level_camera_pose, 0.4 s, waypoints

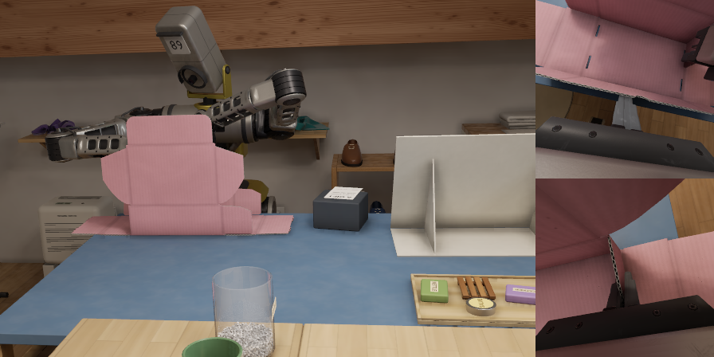R -365 519 1652, -5 91 -41, -99 0 13, 2. L -206 471 1775, -6 85 -53, -99 0 11, 0. Base. Camera 537, -1 24 97, 100 4 0
R409630663495591459401500513002 L449618694494585447401500511000 B500500500

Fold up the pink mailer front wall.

R409633663496592462401500511000 L447619682494585447401500511000
